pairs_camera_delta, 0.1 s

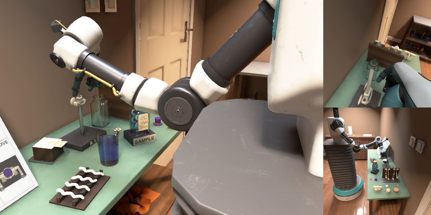R -242 -54 852, -42 81 42, 40 -25 88, 36, tips 15 11 124, 15 82 125, 6 43 74, -10 40 66, -21 39 60. Base. Camera 427, 2 -94 -34

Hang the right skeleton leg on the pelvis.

position x=+7 y=-2 z=+4 rotation rx=+0.0 ry=+0.7 rz=-0.3 grip=-13 thumb thumb_x=+1 thumb_y=+12 thumb_z=+0 index index_x=+0 index_y=-12 index_z=+0 middle middle_x=+0 middle_y=+0 middle_z=-1 ring ring_x=+0 ring_y=+0 ring_z=+0 little little_x=+0 little_y=+0 little_z=-1 | base forward=+0 left=+0 turn_left=+0.0
